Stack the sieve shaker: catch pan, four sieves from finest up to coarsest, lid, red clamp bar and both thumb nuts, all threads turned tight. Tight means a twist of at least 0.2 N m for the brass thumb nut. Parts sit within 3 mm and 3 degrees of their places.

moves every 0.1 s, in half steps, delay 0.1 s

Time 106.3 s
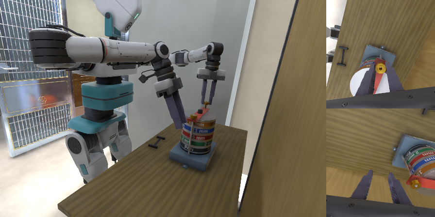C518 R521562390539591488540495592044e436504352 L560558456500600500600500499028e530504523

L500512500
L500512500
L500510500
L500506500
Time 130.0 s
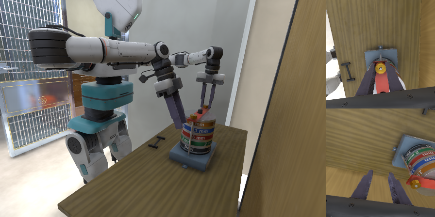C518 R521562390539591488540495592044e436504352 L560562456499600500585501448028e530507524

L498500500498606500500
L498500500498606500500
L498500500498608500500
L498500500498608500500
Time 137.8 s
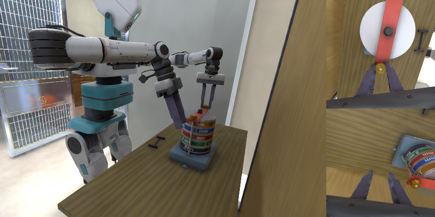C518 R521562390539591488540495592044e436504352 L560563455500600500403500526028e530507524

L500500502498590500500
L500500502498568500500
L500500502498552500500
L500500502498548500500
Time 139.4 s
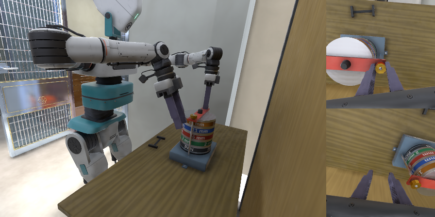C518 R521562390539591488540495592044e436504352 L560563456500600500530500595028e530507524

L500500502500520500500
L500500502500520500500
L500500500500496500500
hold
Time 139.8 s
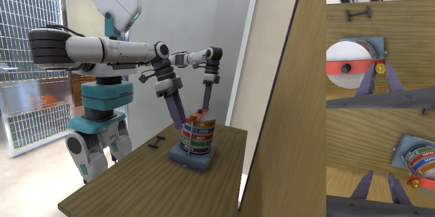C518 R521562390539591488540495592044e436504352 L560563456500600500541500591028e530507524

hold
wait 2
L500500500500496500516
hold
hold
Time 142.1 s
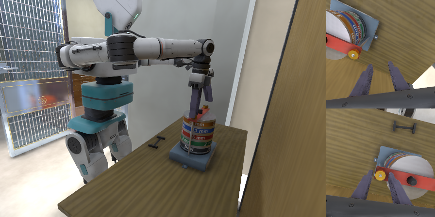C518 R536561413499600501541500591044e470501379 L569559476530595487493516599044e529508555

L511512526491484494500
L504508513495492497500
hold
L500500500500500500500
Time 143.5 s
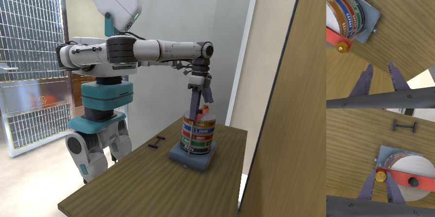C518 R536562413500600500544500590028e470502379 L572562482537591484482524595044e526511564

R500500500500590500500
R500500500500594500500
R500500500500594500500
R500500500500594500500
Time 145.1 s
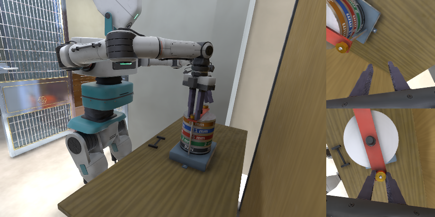C518 R536562413500600500559500419028e469499379 L572562482537591484482524595044e526511564

R500500500500518500500
R500500500500518500500
R500500500500518500500
R500500500500520500500
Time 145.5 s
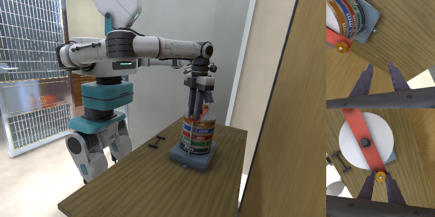C518 R536562413500600500547500412028e469499379 L572562482537591484482524595044e526511564

R500500500500530500500
R500500500500542500500
R500500500500548500500
R500500500500546500500
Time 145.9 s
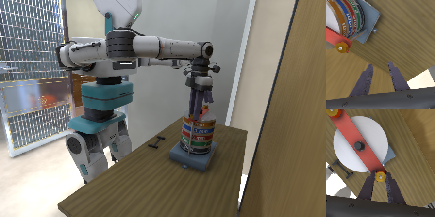C518 R536563413500600500528500404028e469499379 L572562482537591484482524595044e526511564

R500500500500534500500
R500500500500524500500
R500500500500520500500
R500500500500518500500
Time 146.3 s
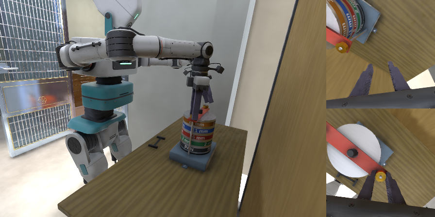C518 R536563413500600500503500400028e469498379 L572562482537591484482524595044e526511564

R500500500500518500500
R500500500500518500500
R500500500500518500500
R500500500500518500500
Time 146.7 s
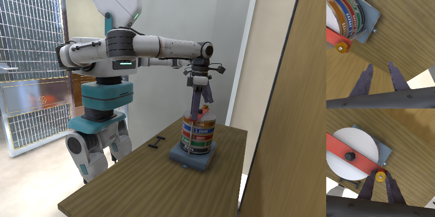C518 R536563413500600500492500400028e469498379 L572562482537591484482524595044e526511564

R500500500500518500500
R500500500500520500500
R500500500500520500500
R500500500500522500500
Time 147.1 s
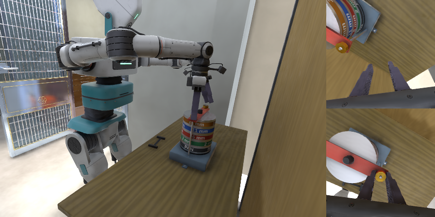C518 R536563413500600500480500402028e469498379 L572562482537591484482524595044e526511564

R500500500500532500500
R500500500500544500500
R500500500500550500500
R500500500500550500500
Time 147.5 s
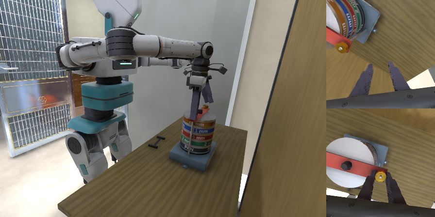C518 R536563413500600500461500408029e469498379 L572562482537591484482524595044e526511564

R500500500500538500500
R500500500500528500500
R500500500500522500500
R500500500500520500500
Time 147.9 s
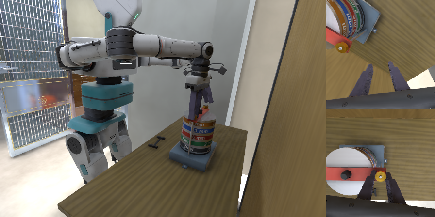C518 R536563413500600500439500421029e469497379 L572562482537591484482524595044e526511564

R500500500500518500500
R500500500500522500500
R500500500500532500500
R500500500500538500500
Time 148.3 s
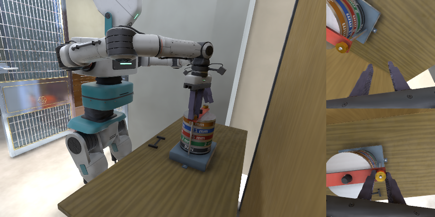C518 R536563413500600500429500430028e469497379 L572562482537591484482524595044e526511564

R502500500500530500500
R500500500500498500500
hold
hold
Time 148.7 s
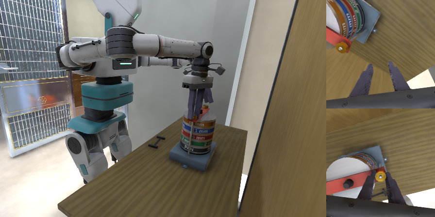C518 R536563413500600500421500439028e469497379 L572562482537591484482524595044e526511564

hold
hold
R500500500500496500532
hold
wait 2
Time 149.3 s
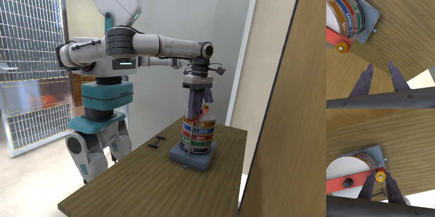C518 R536563413500600500422500437036e469497379 L572562482537591484482524595044e526511564

hold
hold
hold
R500490500
R500476500
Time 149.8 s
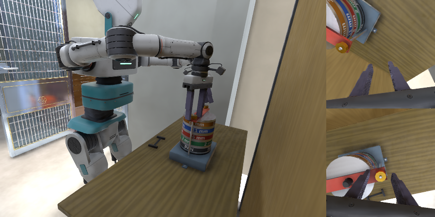C518 R536563413500600500423500437060e469497379 L572562482537591484482524595044e526511564

R497464496499494496500
R492458489497488492500
R484466477496480487500
R473484464493472481500
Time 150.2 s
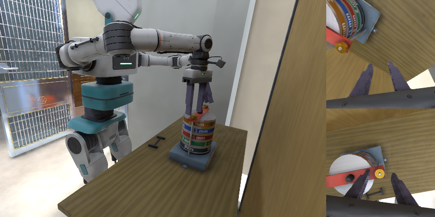C518 R535556412503600499425501433060e467494378 L572562482537591484482524595044e526511564

R469500455491468481500
R469510453491468481500
R471518454489470482500
R474522456489470482500
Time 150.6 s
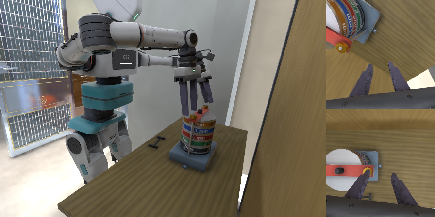C518 R529554403518598495443506418060e455493365 L572562482537591484482524595044e526511564

R476524456487470482500
R476526456485470482500
R479522465487474486500
R485516474490482490500
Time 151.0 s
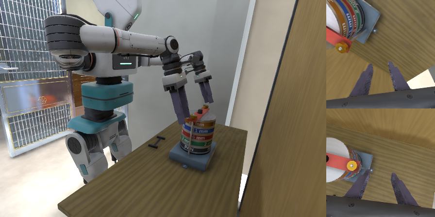C518 R524560394534594491464503407060e440498355 L572562482537591484482524595044e526511564

R493510485493490495500
hold
hold
hold
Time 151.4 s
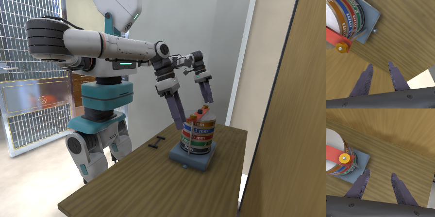C518 R522562390539591489473500404060e435500352 L572562482537591484482524595044e526511564

hold
hold
hold
hold
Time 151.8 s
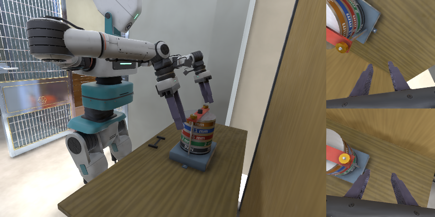C518 R522562390539591489473500404060e435500352 L572562482537591484482524595044e526511564

hold
hold
hold
hold
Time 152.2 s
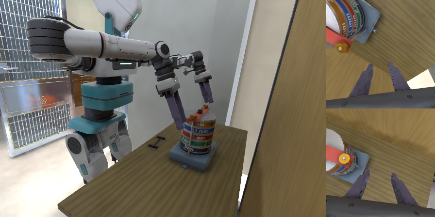C518 R522562390539591489473500404060e435500352 L572562482537591484482524595044e526511564

done
